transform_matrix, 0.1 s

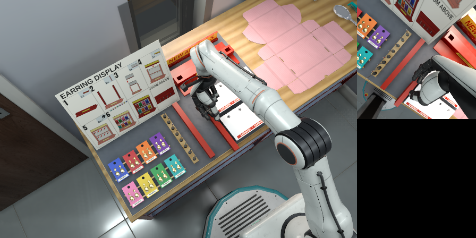R 612 27 90, -78 -8 -63, 62 8 -78, 33, tips 21 39 177, 33 93 178, 9 94 178, -14 57 94, -30 56 84. Base. Camera 340 356 1096, 31 -19 -93, -52 -86 0
matrix: -0.114 0.620 -0.776 0.612 0.993 0.078 -0.084 0.027 0.008 -0.780 -0.625 0.090; gripper: 0.033; thumb: 0.021 0.039 0.177; index: 0.033 0.093 0.178; middle: 0.009 0.094 0.178; ring: -0.014 0.057 0.094; little: -0.030 0.056 0.084
base: 0.000 0.000 0.000

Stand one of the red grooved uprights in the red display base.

matrix: -0.285 0.593 -0.753 0.612 0.949 0.283 -0.136 0.023 0.132 -0.754 -0.643 0.090; little: -0.030 0.056 0.085
